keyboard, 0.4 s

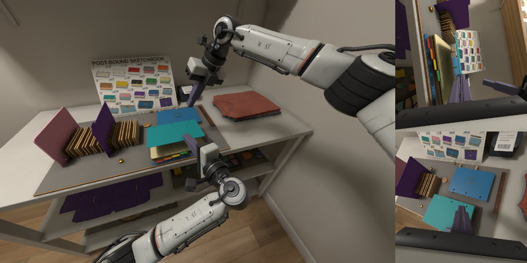R -29 261 471, -41 89 17, 85 31 44, 0. L -40 345 359, -49 13 86, -4 -99 13, 1. Base. Camera 438, 0 66 75, 100 0 0

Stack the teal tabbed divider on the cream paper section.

L> f10 s1 x1
